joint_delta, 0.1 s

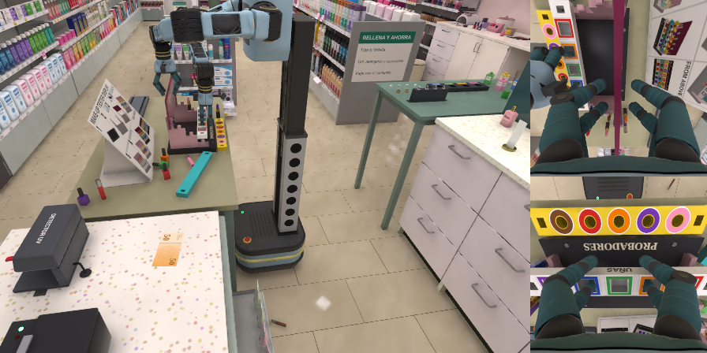R joints 72 5 -113 99 64 -71 13, 311 45 986, 5 -1 -100, 1 100 -1, 54, tips 19 -35 131, 19 35 131, -19 41 132, -19 -39 131. L joints 93 23 -105 95 -88 76 72, 456 47 1127, 0 0 -100, 100 0 0, 31, tips 18 24 131, 19 -23 131, -19 -23 131, -19 23 131. Torso joints 928. Base. Camera 285 1383 1610, -15 -80 -58, -99 17 3

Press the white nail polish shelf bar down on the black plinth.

R500500500501499500501501t500500500i500500500m500455486r500543486 L540535525534531542483523t500511500i500488500m500488500r500512500 B500500500
